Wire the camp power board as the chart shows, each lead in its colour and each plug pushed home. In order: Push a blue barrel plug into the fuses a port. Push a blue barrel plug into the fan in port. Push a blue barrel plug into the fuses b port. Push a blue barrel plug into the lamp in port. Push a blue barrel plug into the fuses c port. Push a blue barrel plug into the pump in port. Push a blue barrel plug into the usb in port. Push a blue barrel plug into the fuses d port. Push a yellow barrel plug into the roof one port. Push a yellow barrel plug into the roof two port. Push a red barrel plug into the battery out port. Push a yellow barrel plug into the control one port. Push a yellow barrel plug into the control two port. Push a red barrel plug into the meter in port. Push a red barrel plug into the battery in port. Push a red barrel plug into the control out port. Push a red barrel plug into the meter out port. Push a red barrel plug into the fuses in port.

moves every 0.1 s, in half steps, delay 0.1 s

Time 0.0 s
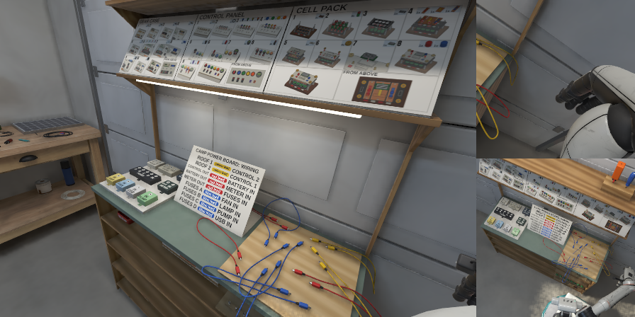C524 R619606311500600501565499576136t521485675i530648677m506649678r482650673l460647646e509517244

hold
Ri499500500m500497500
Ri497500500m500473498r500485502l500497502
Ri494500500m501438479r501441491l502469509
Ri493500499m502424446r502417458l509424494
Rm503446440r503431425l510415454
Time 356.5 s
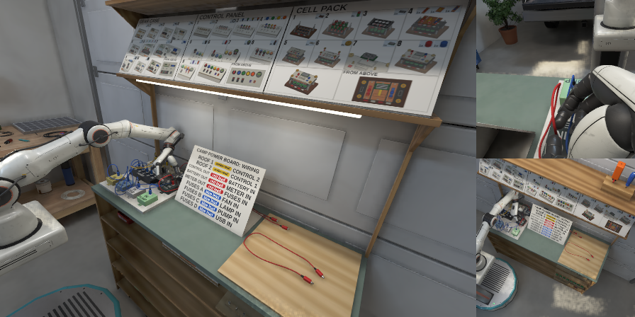C524 R423645498550577460438500422005t525548654i526586657m509563600r486558588l469557579e353575469

R482478511500494500500t499497500i499501500m500500503r500500503l500500502
R468456522504494501500t500501500i500499500r500500503l501500502
R470426520521502503500m500500503r500500503l501500502
R479406507537512508500r500499502l501500502
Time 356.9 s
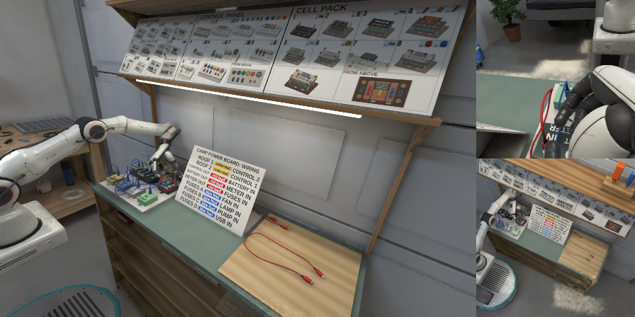C524 R418639502551579464440502420011t524543655i525589657m509563603r486558591l469556581e350571469

R497404486549526517500m500499502r500499502l500500502
R511422469557536523500l500500502
R527450450556542528500l500499502
R532470439555546530500
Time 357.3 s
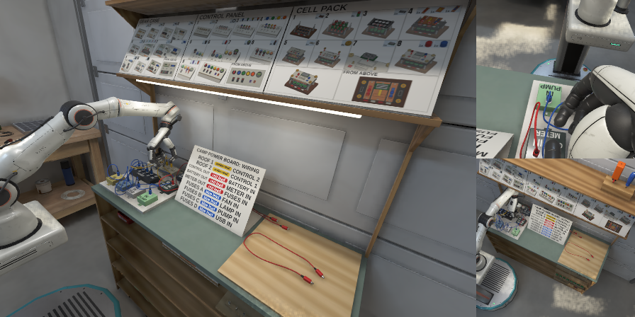C524 R417621500535593488424521438009t524544655i525589657m509562605r486557594l469556584e350553456

R537488431551548531500
R536496429548550529500l501500500
R536504429548552529500
R535506432548552527500
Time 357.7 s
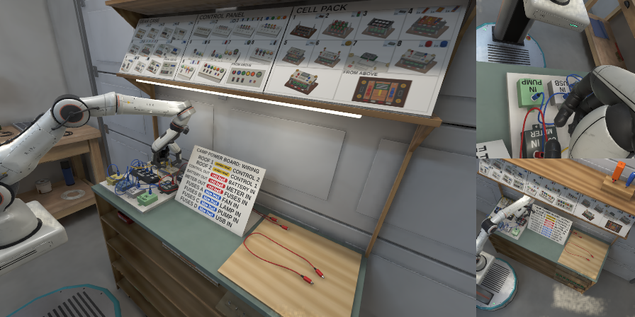C524 R424619488515598515404518478009t524544655i525589657m509561605r486557594l470555585e358544437

R532506430545554526500
R531506431543556526500
R529508433543558525500
R528510436543558523500
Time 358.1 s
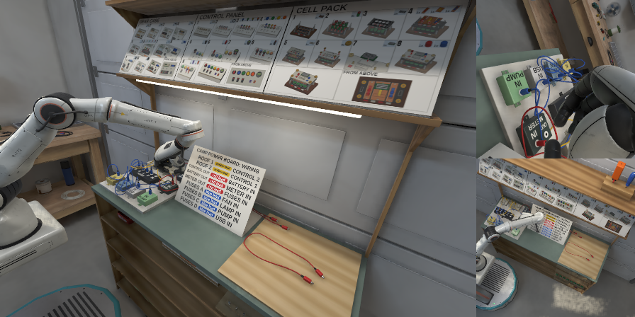C524 R431621475507590543402498522009t524544655i525589657m509561605r486557594l470555585e363540419

R526508436540560521500
R524508439536560520500
R522508439536562520500
R521508441533562519500
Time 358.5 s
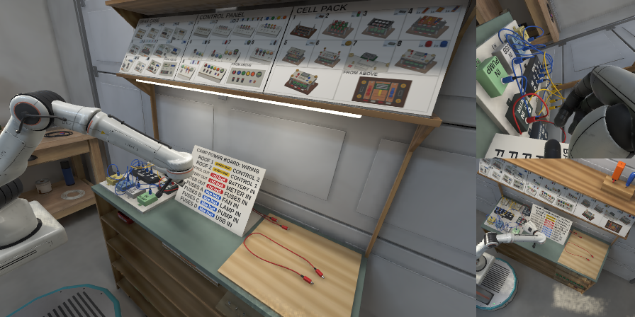C524 R439622463518577562425470558009t524544655i525589657m509561605r486557594l470555585e362537404

R521508441531562517500
R523508441529564516500
R525506442526564514500
R528506446522564513500
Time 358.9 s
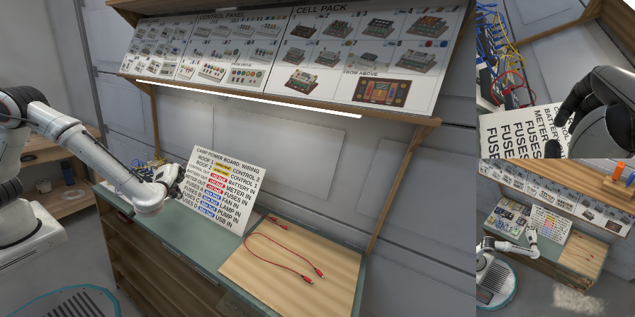C524 R446623450539565565464446576009t524544655i525589657m509561605r486557594l470555585e357533394

R534508444519566512500
R538506443517564510500
R544506444515562511500
R549506447511560510500
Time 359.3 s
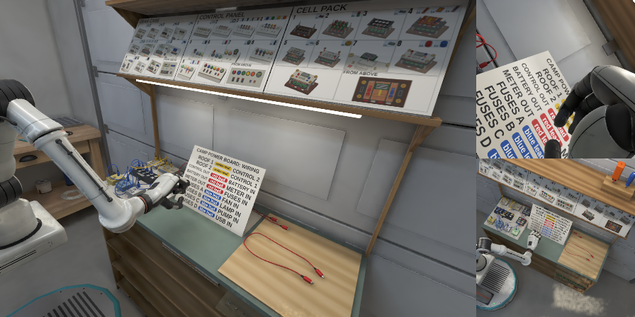C524 R455625436561561550508432573009t524544655i525589657m509561605r486557594l470555585e351529391

R554506450508560508500
R558504449506558509500
R561502448506554509500
R561502448506552509500
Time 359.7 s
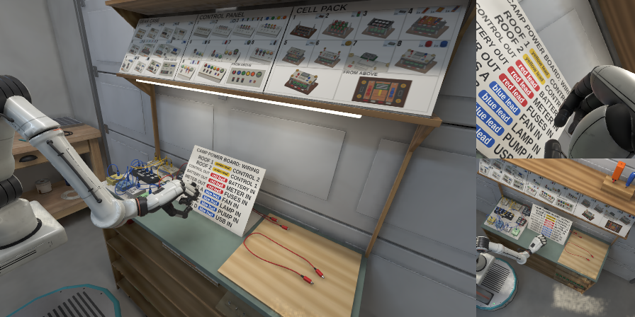C524 R469627423572564525543429556009t524544655i525589657m509561605r486557594l470555585e347527393

R563502448509552510500
R565502447511550512500
R565502447511548512500
R567500447515548511500
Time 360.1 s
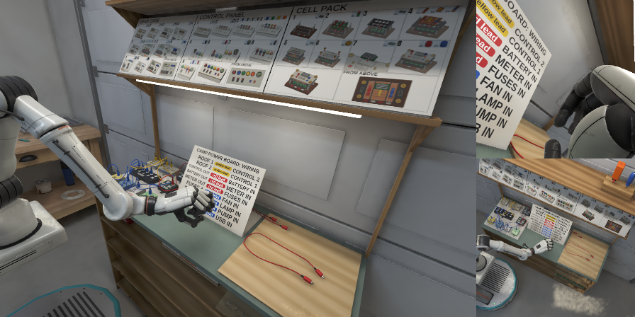C524 R483629409571570504567431529009t524544655i525589657m509561605r486557594l470555585e349527396

R567498447519546512500
R569498444521544511500
R567498445525540510500
R563500448527536510500
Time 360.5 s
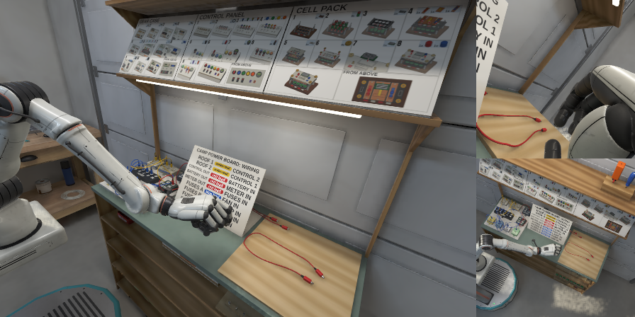C524 R497630396562578495578438493009t524544655i525589657m509561605r486557594l470555585e354530398

R557498453526530506500
R545494464521524503500
R524492482510514500500
R508492498
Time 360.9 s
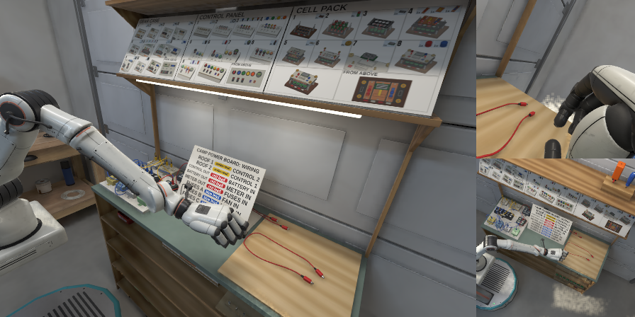C524 R508632386556583499578447466009t524544655i525589657m509561605r486557594l470555585e361535397

hold
hold
hold
hold
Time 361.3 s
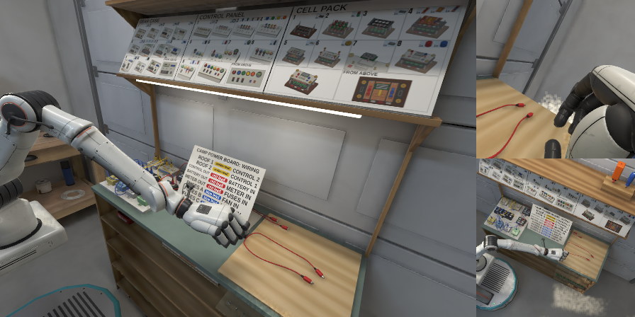C524 R509631386557582498577446466009t524544655i525589657m509561605r486557594l470555585e362536397

R499496502
R499494504
hold
hold
hold
